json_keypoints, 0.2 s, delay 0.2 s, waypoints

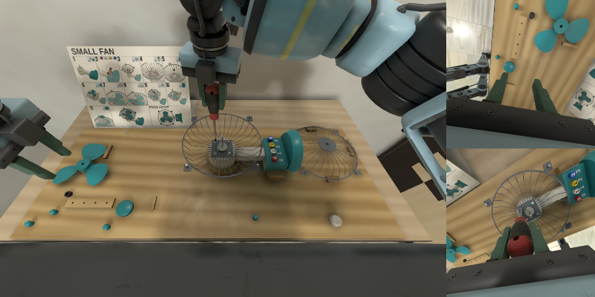R 521 24 261, 1 0 -100, -26 -97 -1, 32. L 370 353 227, -1 0 -100, 100 -1 -1, 46. Base. Head 0 55. Camera 201 0 515, 58 0 -82, 0 -100 0
{"right": {"points": [519.6, 23.3, 381.1, 527.9, 49.1, 261.3, 514.3, -1.5, 260.9]}, "left": {"points": [370.5, 352.4, 346.8, 402.7, 352.3, 226.6, 337.0, 352.7, 226.9]}, "base": [0.0, 0.0, 0.000], "head": [0.001, 0.954]}

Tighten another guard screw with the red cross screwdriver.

{"right": {"points": [520.1, 25.0, 381.1, 515.1, 33.8, 261.1, 527.2, 17.9, 261.1]}, "left": {"points": [371.6, 353.3, 346.0, 403.4, 352.4, 225.8, 337.7, 352.8, 226.3]}, "base": [-0.5, 0.0, 0.000]}
